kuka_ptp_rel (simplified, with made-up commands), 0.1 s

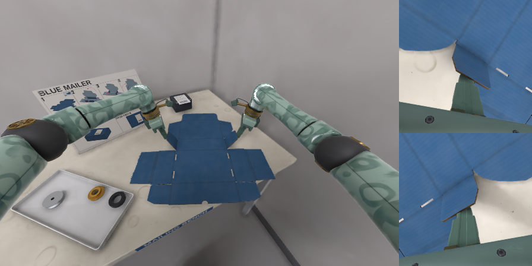R joints 81 21 -59 50 111 -111 -12, 645 -187 64, -2 26 -96, 95 -30 -10, 0. L joints 92 25 -87 57 124 -92 -9, 634 160 65, 0 -26 -97, -93 -36 9, 0. Torso joints 275. Base. Head 0 42. Camera 176 0 497, 74 0 -67, 0 -100 0

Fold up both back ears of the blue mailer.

R: PTP_REL {A1 -0.19, A2 -1.00, A3 -0.19, A4 1.18, A5 -1.38, A6 1.22, A7 -0.02}
L: PTP_REL {A1 0.00, A2 -1.80, A3 0.13, A4 -0.31, A5 -1.36, A6 0.83, A7 -0.23}
